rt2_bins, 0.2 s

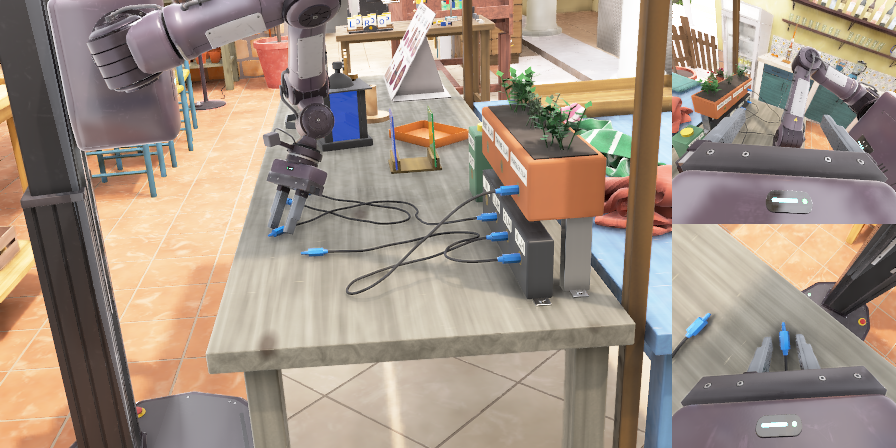R 299 -131 818, -44 -30 -85, -56 83 0, 34. L 449 80 1235, -6 -98 -19, -98 2 18, 110. Base. Camera 152 -1510 1342, 17 92 -36, 98 -21 -8

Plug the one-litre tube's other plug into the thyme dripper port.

0 127 128 126 128 128 128 176 128 128 128 128 128 128 0 128 128 128
